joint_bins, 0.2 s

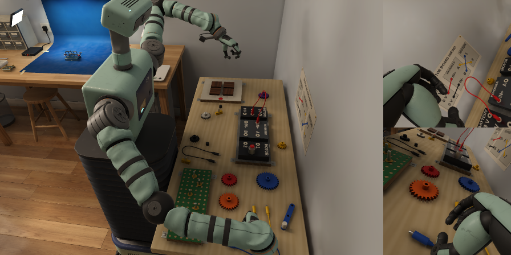R joints 45 47 -20 52 135 -119 -26, 493 -345 50, -35 12 -93, 31 95 1, 8, tips 14 24 89, 15 52 89, 5 36 61. L joints 79 122 -71 130 125 -32 0, 417 333 322, 25 -14 -96, -83 47 -29, 14, tips 14 -21 91, 14 -59 92, 5 -36 63. Torso joints 257. Base. Camera 460 -849 907, -17 75 -64, 98 17 -6

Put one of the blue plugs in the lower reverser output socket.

129 126 127 125 126 127 124 45 128 128 128 128 129 128 128 127 129 128 128 128 128 128 128 128 45 128 128 128 128 128 128 128 128 128 128 128 128 128
